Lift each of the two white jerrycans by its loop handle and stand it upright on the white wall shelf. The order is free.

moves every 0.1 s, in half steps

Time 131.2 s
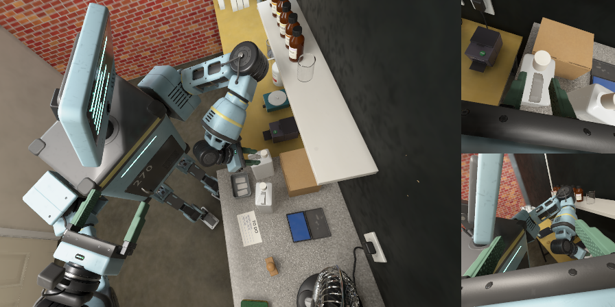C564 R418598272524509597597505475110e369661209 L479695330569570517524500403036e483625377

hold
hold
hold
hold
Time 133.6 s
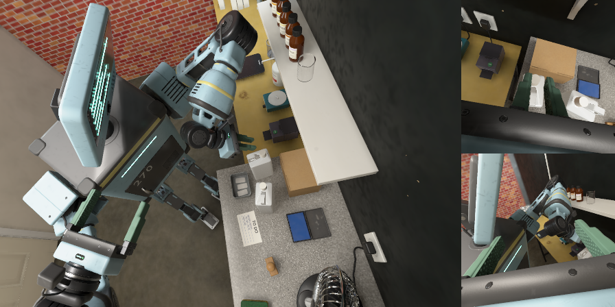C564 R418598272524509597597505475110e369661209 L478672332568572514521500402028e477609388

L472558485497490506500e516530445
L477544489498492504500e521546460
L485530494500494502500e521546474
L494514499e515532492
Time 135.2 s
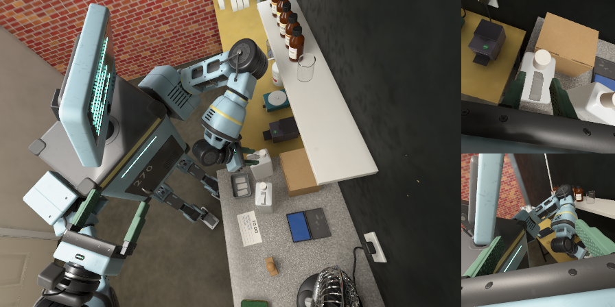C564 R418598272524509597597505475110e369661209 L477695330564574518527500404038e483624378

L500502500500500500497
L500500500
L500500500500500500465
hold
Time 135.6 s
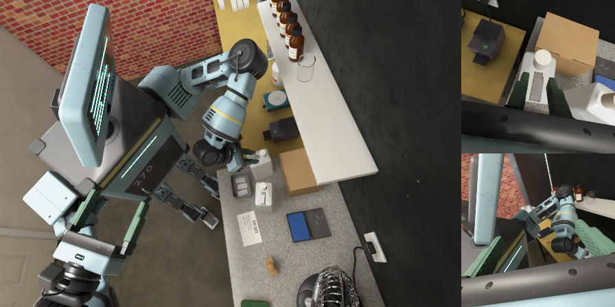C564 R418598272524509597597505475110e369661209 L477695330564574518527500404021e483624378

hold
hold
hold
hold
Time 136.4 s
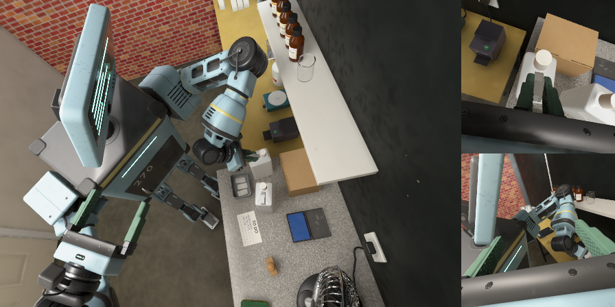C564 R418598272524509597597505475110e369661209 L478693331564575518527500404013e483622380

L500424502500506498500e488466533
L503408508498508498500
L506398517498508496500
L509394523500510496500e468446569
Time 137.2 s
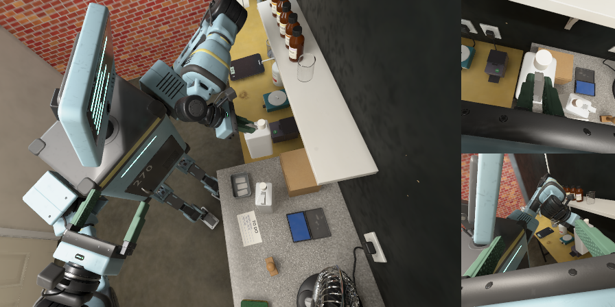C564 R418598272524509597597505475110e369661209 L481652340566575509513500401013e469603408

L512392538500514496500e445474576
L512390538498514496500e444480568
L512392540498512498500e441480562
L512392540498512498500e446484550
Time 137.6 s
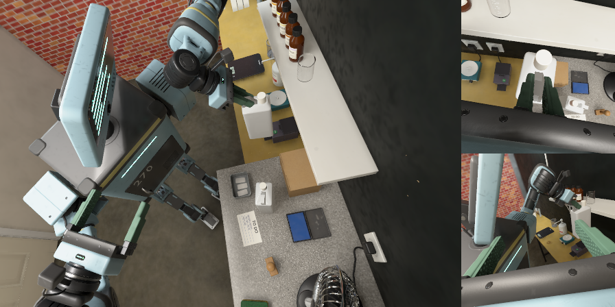C564 R418598272524509597597505475110e369661209 L483630349566575503504500400013e457599423

L512392538498512496500e453488541
L512398538500512496500e458488531
L510408533500512498500e457484523
L507418527498510498500e464484516
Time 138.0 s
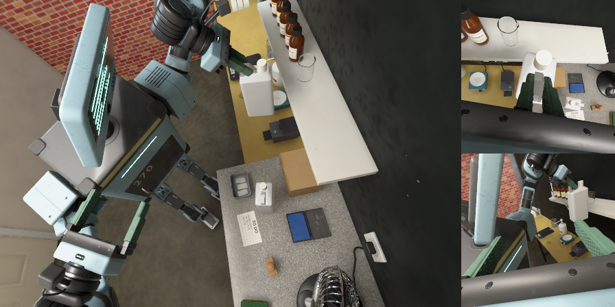C564 R418598272524509597597505475110e369661209 L485611356566575497496500400013e447596430

L506442519498506498500
L505460513500504496500
L501480506
L500490502
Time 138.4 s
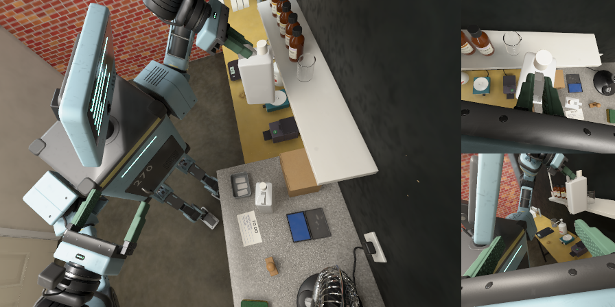C564 R418598272524509597597505475110e369661209 L487600360567574494491500400013e444594431

hold
hold
L510498497
L529500495
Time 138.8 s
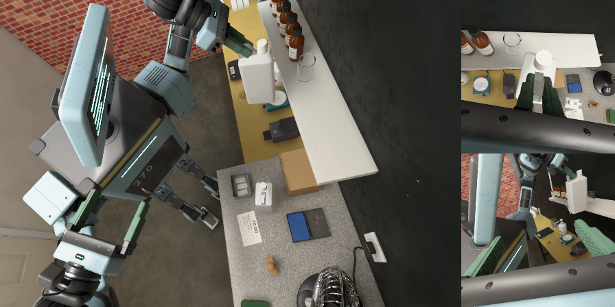C564 R418598272524509597597505475110e369661209 L487599360567574494491500400013e445594431

L555502492
L578502491
L592502490
L596504489
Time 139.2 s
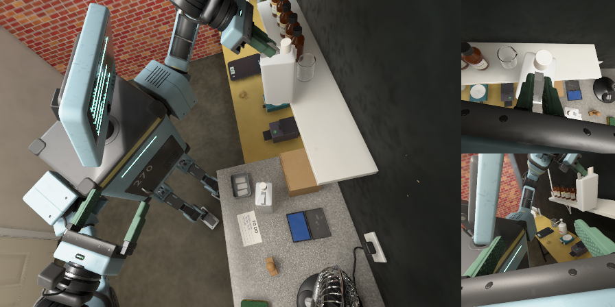C564 R418598272524509597597505475110e369661209 L503600358567574494491500400013e449595428

L594504489e532504469
L588504490e532506467
L573508492
L555512494
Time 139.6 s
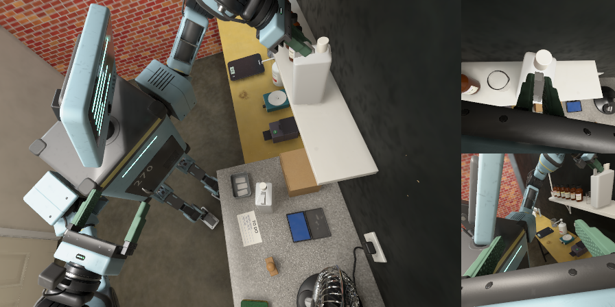C564 R419598272524509597597505475110e369661209 L522603356566575494491500400013e455596421

L530512497
L512512499
L502510498
L498506498
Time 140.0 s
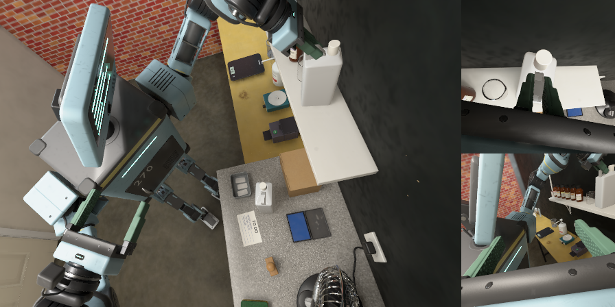C564 R418598272524509597597505475110e369661209 L527605355567574493491500400014e457597420

hold
hold
hold
hold
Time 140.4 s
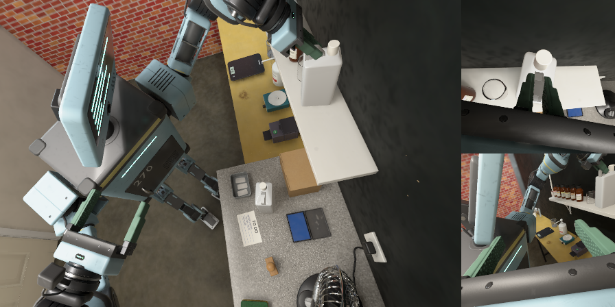C564 R418598272524509597597505475110e369661209 L527605355567574494491500400013e457597421

L502506500500500502521
L502502500
hold
L498496500
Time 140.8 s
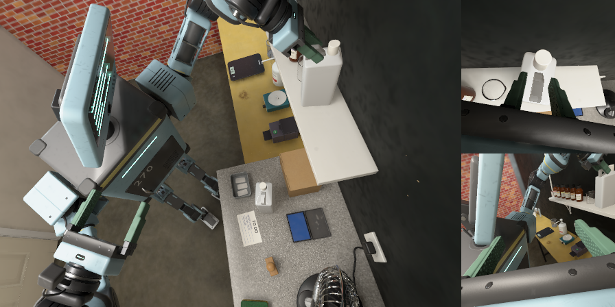C564 R418598272524509597597505475110e370661209 L527605355567574494491500400034e457597420

hold
hold
hold
hold
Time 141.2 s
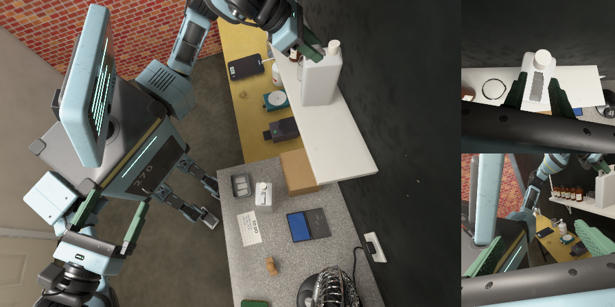C564 R418598272524509597597505475110e369661209 L527605355567574494491500400034e457597420

L494496499
L486492500500500500508
L472484501
L458480499500504500515
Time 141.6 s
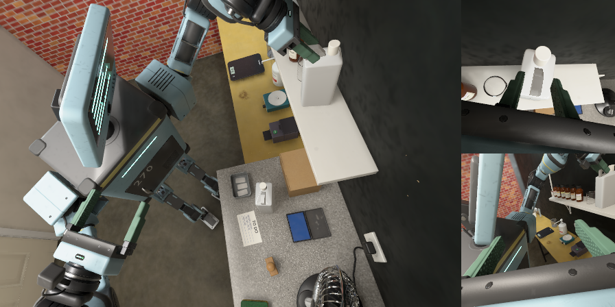C564 R418598272524509597597505475110e369661209 L524604355567574494491500400042e456596421

L439484491500512500500
L424496481500518500500
L419516467498528500500e495516530
L423538453498538500500e507528531
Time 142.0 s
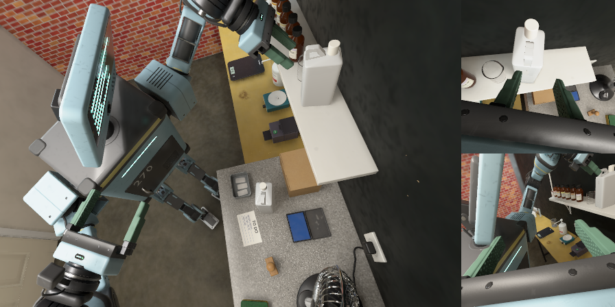C564 R418598272524509597597505475110e369661209 L508603351566574484477500403050e453597426

L434564440498546500500e515536526
L447582432498550500500e522540521
L462594427498550500500e529544513
L470598426498550500500e532544506
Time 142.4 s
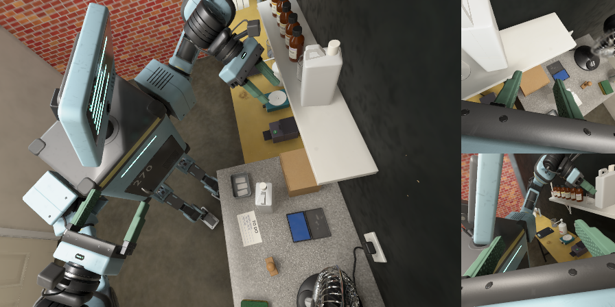C564 R418598272524509597597505475110e369661209 L497619338557573462445499416050e457605431

L476606425500550500500e534542498
L478604425498552500500e535540492
L476604425498552500500e536538488
L476606427498550500500
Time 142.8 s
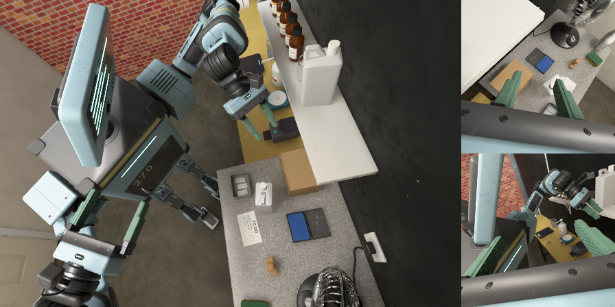C564 R418598272524510597597505475110e369661209 L491641322540572444419499442050e464613429

L478606427498550500500
L478604427496552498500
L476606429498552498500
L477604433498548500500e545534445
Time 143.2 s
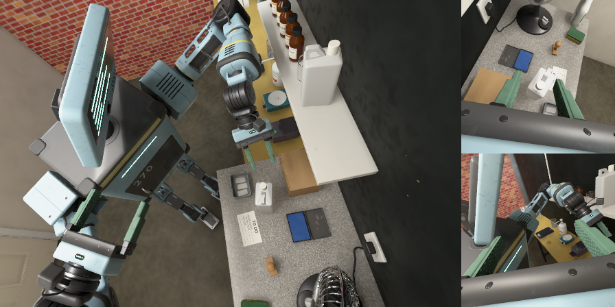C564 R418598272524510597597505475110e369661209 L486663306517572432403500476050e472618420

L481592441498542500500
L485578452498536500500
L488558464498528500500
L491538477498518500500
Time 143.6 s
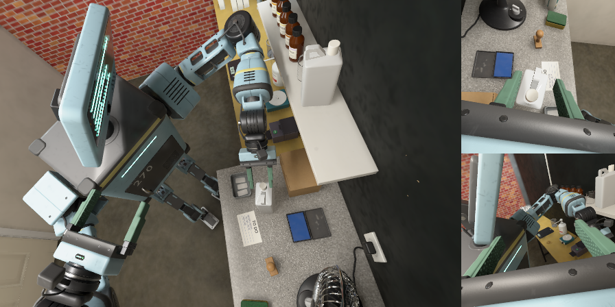C564 R418598272524509597597505475110e369661209 L482680296498571430400500503050e479624410

L495518487
L500506496500502500500
hold
hold
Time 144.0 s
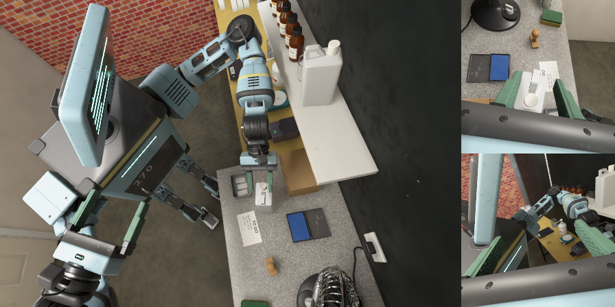C564 R418598272524509597597505475110e369661209 L482682294495571429400500506050e480626408

L500510496
L499520492500502500495
L498534484
L499544478500502498490
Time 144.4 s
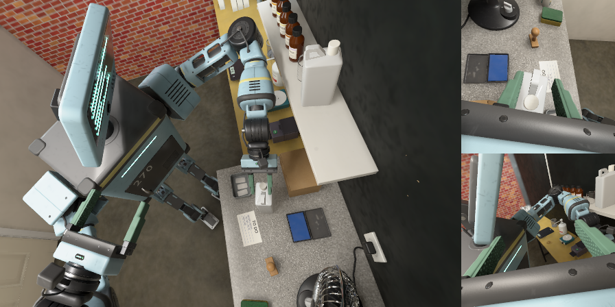C564 R418598272524509597597505475110e369661209 L482686292495571429400500507045e481626405

L501544476500502498500
L500536482500502500500
L499524490
L499514494
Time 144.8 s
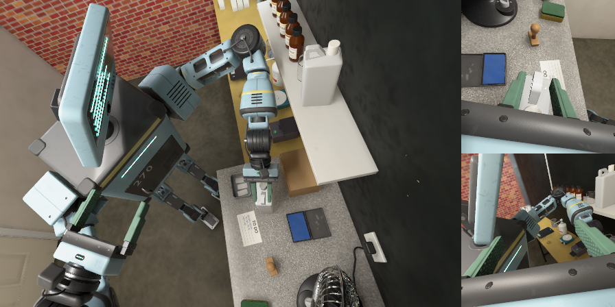C564 R418598272524509597597505475110e369661209 L482694288494571430400500508038e483628399

hold
L500502498500500500497
L500500500500500500497
L500500500500500500465
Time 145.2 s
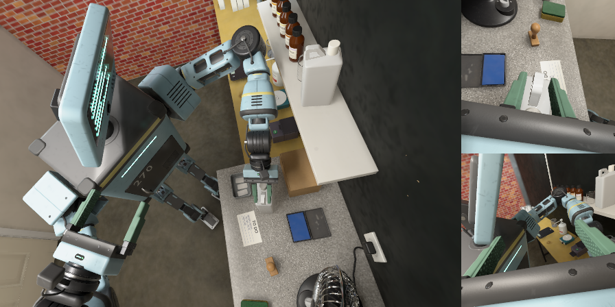C564 R418598272524509597597505475110e369661209 L482695288494571430400500508035e483628398

hold
hold
hold
hold
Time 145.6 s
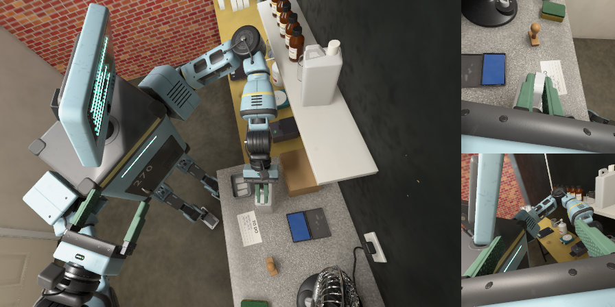C564 R418598272524509597597505475110e369661209 L482695288494571430400500508013e483628398

hold
L500494500
L500486500
L500468500500498500500e497496510
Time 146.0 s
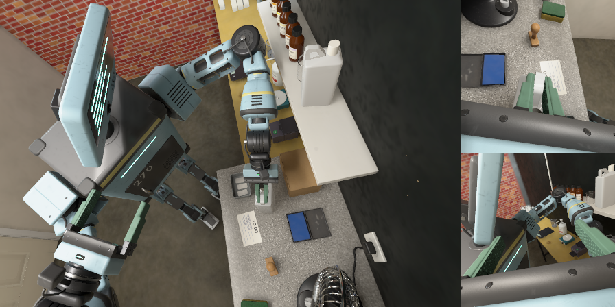C564 R418598272524509597597505475110e369661209 L482694288494571430400500508013e483628399

L502454500500494500500
L504434504498488500500
L507420509498480500500
L512414519500472500500
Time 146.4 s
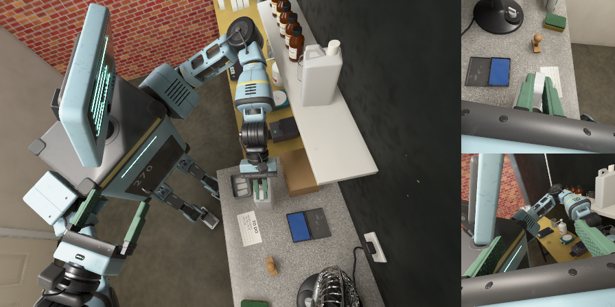C564 R418598272524509597597505475110e369661209 L482681289500570429400500500013e480621402

L515412528500468500500
L518412536500464498500e468456537
L519414542500462498500
L521414545498462500500
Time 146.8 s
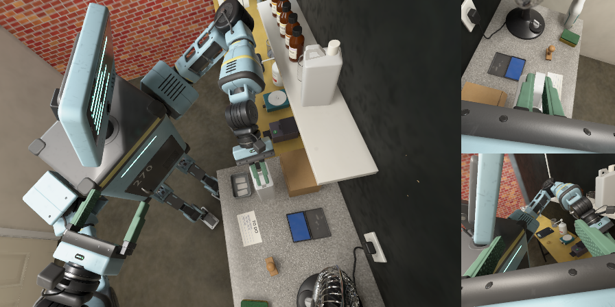C564 R418598272524509597597505475110e369661209 L486662296519571432404500474013e473611410

L521414547498462500500
L521414549500460500500
L521414549500460500500
L521414549500462500500
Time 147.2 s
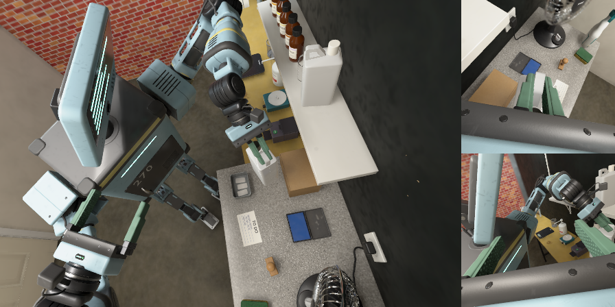C564 R418598272524509597597505475110e369661209 L490644307537571440415500447013e466604417

L521414549500462500500e470476517
L520414551500462498500
L520414551500462498500
L520410551498462500500
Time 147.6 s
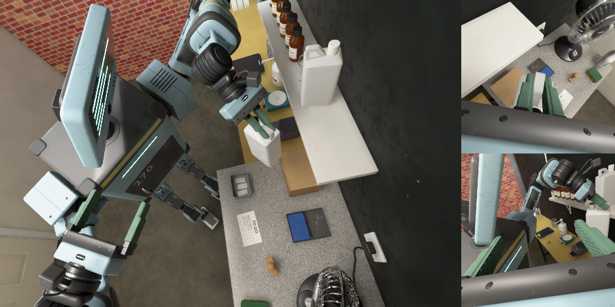C564 R418598272524509597597505475110e370661209 L494626318553571453433500426013e458598420

L520414551498460500500
L518416550500462498500
L517420548500464498500
L515430542500468500500e477474487
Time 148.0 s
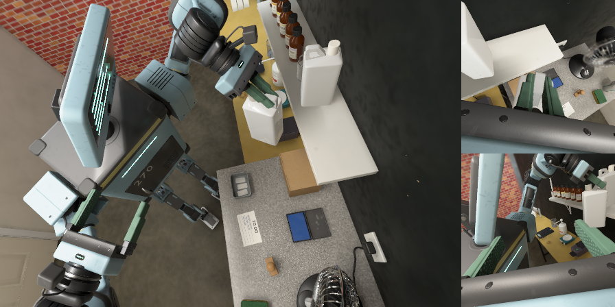C564 R418598272524509597597505475110e370661209 L498608329564571469457500410013e451590419

L512442536500474500500
L507460523500482500500
L504476515500488500500
L501488506
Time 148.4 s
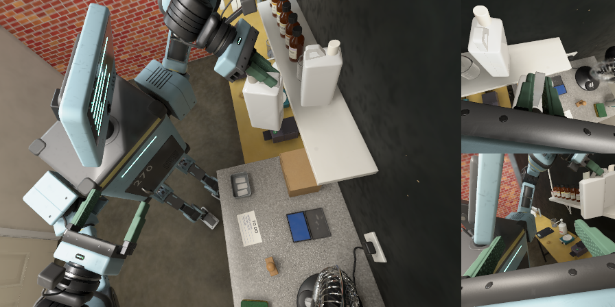C564 R418598272524509597597505475110e369661209 L500599334567571479471500404013e448587416

L500494502
hold
hold
L513500495
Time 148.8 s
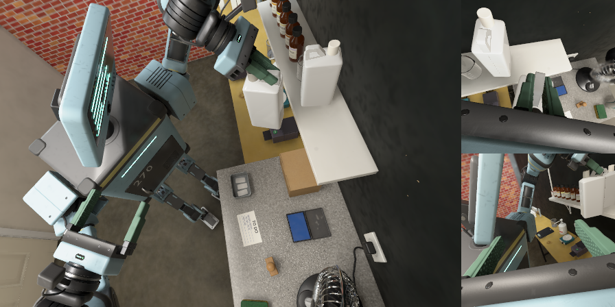C564 R418598272524509597597505475110e369661209 L500598335568571479471500404013e447587416

L529502491
L554504484
L577504477
L590504472e537510454
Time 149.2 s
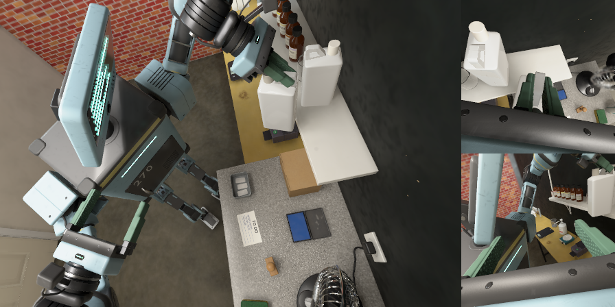C564 R418598272524510597597505475110e369661209 L511599331567571479471500404013e451587411

L594504470e550522449
L594506472e549522445
L592506474e537518444
L579508477500500498500e532518447
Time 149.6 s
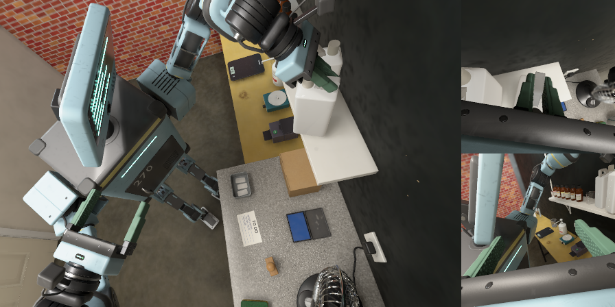C564 R418598272524510597597505475110e369661209 L532600325567571479471499404013e461591399

L565512479e533524455
L542514487e525520473
L523516493
L508514499
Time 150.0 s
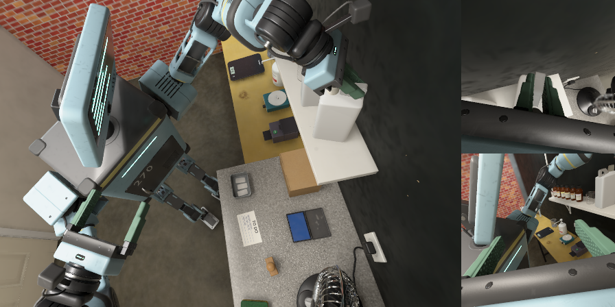C564 R418598272524509597597505475110e369661209 L542604322568571479471500404013e466595393

L500508500
hold
L498504500
hold
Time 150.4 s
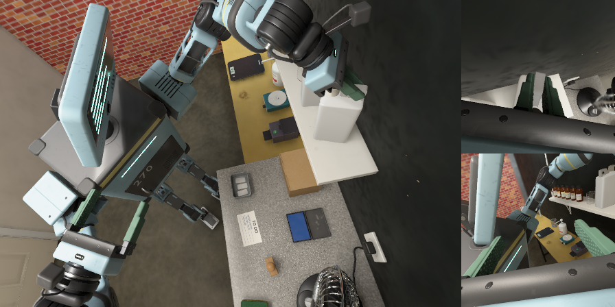C564 R418598272524509597597505475110e369661209 L542605322568570479471500404013e466595393

hold
L500504500500500500521
L500502500
hold
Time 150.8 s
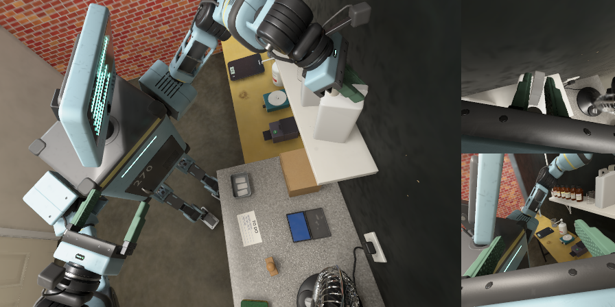C564 R418598272524509597597505475110e369661209 L542605322568571479471500404029e466596393

hold
L500498500
hold
hold
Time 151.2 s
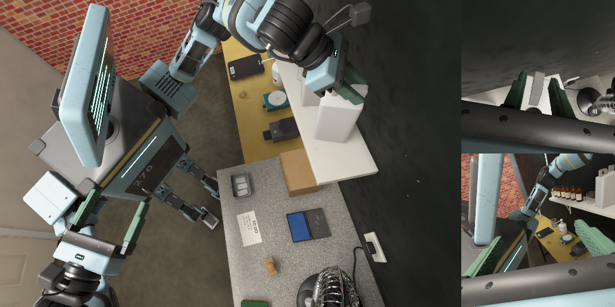C564 R418598272524509597597505475110e369661209 L542605322568570479471500404034e466596393

hold
L494492501
L483482504500500500513
L469468509
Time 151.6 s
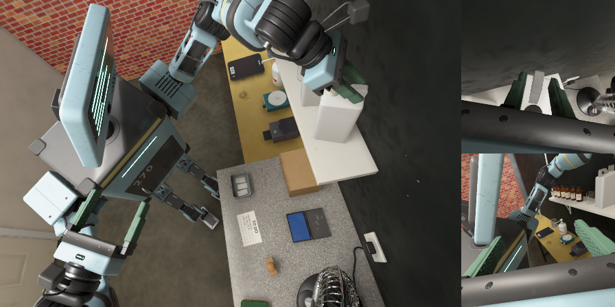C564 R418598272524509597597505475110e369661209 L541604322568570479471500404034e465595394

L454460513500500500524
L438456513
L424460513500500500509
L416470511e475482529
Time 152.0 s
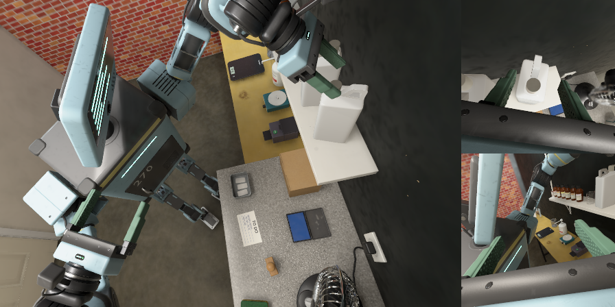C564 R418598272524509597597505475110e369661209 L530595325568570479471500404066e460590399

L416480509e479488528
L435490505
L455494503
L478498501
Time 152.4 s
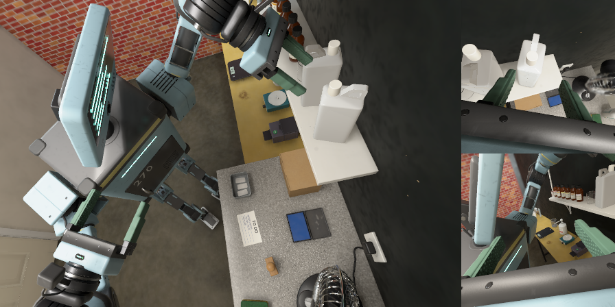C564 R418598272524509597597505475110e369661209 L514591326568570479471500404068e456588404

hold
hold
hold
hold
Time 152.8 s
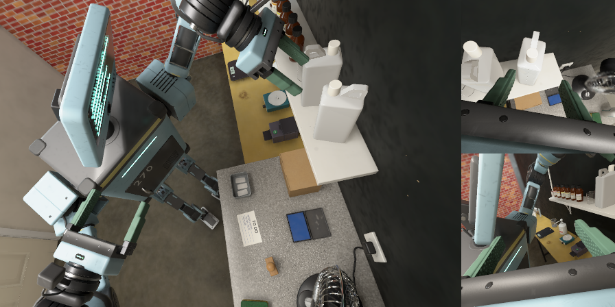C564 R418598272524509597597505475110e369661209 L513592326568570479471500404068e455588404

hold
hold
L500500500
hold
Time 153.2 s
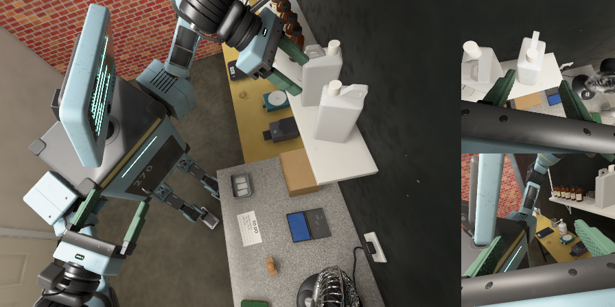C564 R418598272524509597597505475110e369661209 L513591326568570479471500404068e455588404

hold
hold
hold
hold
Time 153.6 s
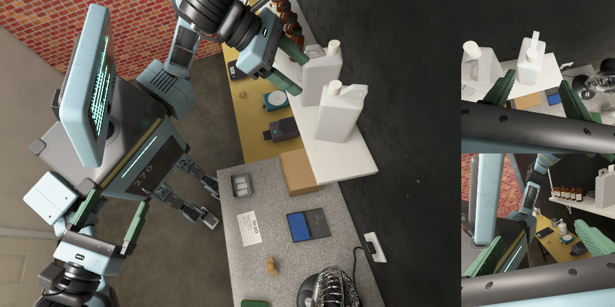C564 R418598272524509597597505475110e369661209 L513591326568570479471500404068e455588404

done
